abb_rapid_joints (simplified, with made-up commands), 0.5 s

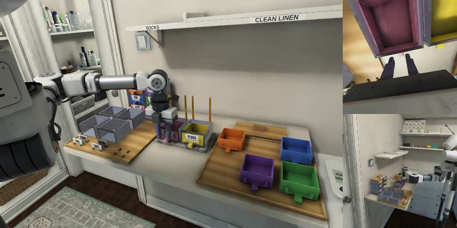R joints -52 93 90 119 88 89 113, 662 -54 54, 1 1 -100, 0 -100 -1, 30. Torso joints 654. Base. Camera 89 -408 456, 80 43 -42, 45 -89 -8
MoveAbsJ [-52.2,93.0,89.7,119.2,87.7,89.1,112.9], v10, fine, tool0;
g_MoveTo 30.1;
Set_torso [654.2];
Set_base [0.0,0.0,0.0];

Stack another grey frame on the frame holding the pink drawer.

MoveAbsJ [-69.6,94.9,84.5,127.3,89.0,87.6,121.8], v200, fine, tool0;
g_MoveTo 14.1;
Set_base [0.1,0.0,0.0];
